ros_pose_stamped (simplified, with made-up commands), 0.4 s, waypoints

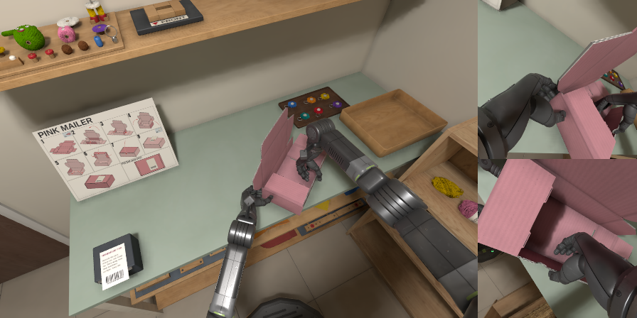R 555 -247 862, -56 -31 -77, 61 47 -63, 42, tips 13 22 125, 20 74 126, 4 83 124, -13 89 122, -27 88 109. L 540 -44 875, 27 -87 -41, -88 -39 26, 40, tips 13 -23 124, 21 -78 125, 4 -77 125, -13 -71 121, -28 -74 109. Base. Camera 169 130 1640, 58 -13 -80, -28 -96 -4
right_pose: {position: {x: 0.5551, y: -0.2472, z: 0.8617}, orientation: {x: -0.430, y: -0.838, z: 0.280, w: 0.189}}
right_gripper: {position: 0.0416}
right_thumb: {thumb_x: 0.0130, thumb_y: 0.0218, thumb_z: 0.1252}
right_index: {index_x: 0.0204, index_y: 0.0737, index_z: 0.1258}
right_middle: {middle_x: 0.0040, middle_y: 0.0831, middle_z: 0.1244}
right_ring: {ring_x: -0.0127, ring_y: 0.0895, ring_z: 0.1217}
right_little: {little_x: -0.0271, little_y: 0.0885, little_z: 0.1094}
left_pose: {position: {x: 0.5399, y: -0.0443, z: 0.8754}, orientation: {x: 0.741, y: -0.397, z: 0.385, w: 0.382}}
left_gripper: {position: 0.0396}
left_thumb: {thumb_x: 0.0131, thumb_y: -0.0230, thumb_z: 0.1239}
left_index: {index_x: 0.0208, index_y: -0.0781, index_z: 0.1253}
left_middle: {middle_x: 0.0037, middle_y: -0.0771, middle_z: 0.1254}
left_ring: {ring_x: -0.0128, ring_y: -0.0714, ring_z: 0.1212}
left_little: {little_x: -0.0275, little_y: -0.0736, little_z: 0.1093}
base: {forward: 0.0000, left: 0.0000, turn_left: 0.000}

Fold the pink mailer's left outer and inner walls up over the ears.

right_pose: {position: {x: 0.5563, y: -0.2426, z: 0.8582}, orientation: {x: -0.426, y: -0.835, z: 0.290, w: 0.193}}
right_gripper: {position: 0.0815}
right_thumb: {thumb_x: 0.0165, thumb_y: -0.0074, thumb_z: 0.1222}
right_index: {index_x: 0.0214, index_y: 0.0899, index_z: 0.1255}
right_middle: {middle_x: 0.0040, middle_y: 0.0907, middle_z: 0.1253}
right_ring: {ring_x: -0.0127, ring_y: 0.0910, ring_z: 0.1217}
right_little: {little_x: -0.0281, little_y: 0.0925, little_z: 0.1084}
left_pose: {position: {x: 0.5410, y: -0.0471, z: 0.8752}, orientation: {x: 0.740, y: -0.396, z: 0.385, w: 0.384}}
left_gripper: {position: 0.0389}
left_thumb: {thumb_x: 0.0149, thumb_y: -0.0224, thumb_z: 0.1242}
left_index: {index_x: 0.0208, index_y: -0.0776, index_z: 0.1253}
left_middle: {middle_x: 0.0042, middle_y: -0.0742, middle_z: 0.1248}
left_ring: {ring_x: -0.0128, ring_y: -0.0725, ring_z: 0.1212}
left_little: {little_x: -0.0275, little_y: -0.0734, little_z: 0.1093}
base: {forward: 0.0000, left: 0.0001, turn_left: 0.001}
